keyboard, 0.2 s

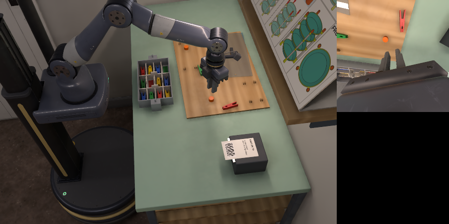R 92 965 897, -6 100 -3, 54 0 -84, 17. Base. Camera 1922, -6 77 63, 100 8 0

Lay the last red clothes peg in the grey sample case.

> d23 f15 s15 i1 e7 l2
